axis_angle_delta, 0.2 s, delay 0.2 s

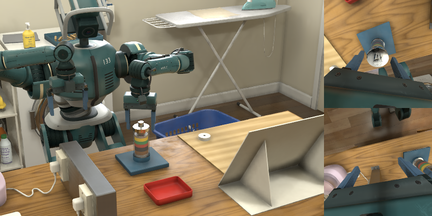R 375 -181 208, 0 0 -100, 0 100 0, 110. L 500 39 148, -1 0 -100, -54 -84 0, 76. Base. Camera 2027 -637 902, -83 41 -38, 45 89 0

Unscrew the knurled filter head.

left position: 0.0 0.0 0.0; gripper: 4.7
base: 0.0 0.0 0.0
